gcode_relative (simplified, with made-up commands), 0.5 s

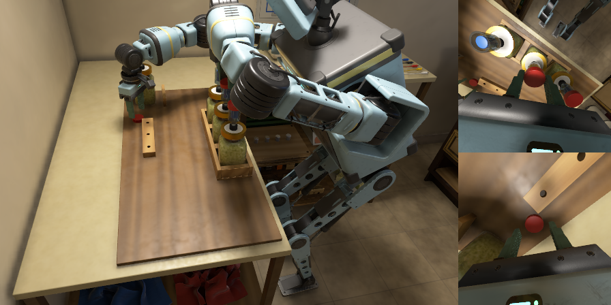R 666 -244 55, 0 1 -100, 51 86 1, 57. L 379 -46 261, -9 -4 -100, -35 94 0, 41. Base. Camera 595 833 735, -20 -74 -64, -97 22 5

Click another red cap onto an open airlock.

T2 G91 G1 X-0.9 Y-0.2 Z0.1 A0.6 B-0.9 C0.0 S26.5
